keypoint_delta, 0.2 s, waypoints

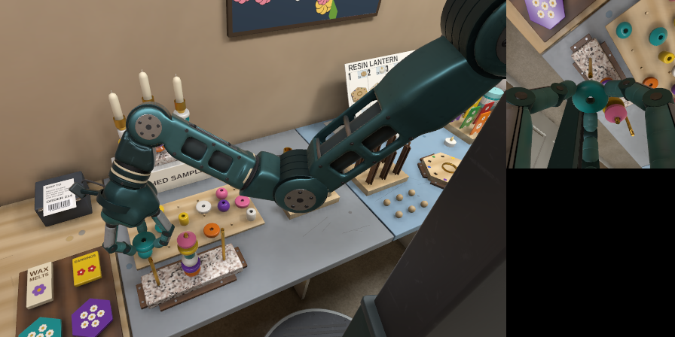R -194 528 362, 0 100 0, 64 0 77, 38, tips 0 -28 152, 24 14 151, -24 14 152. Base. Camera 730, 2 68 73, 100 -3 0

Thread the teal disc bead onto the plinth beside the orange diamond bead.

R500518500509500512490500488t500513495i484491493m517489492 B500500500
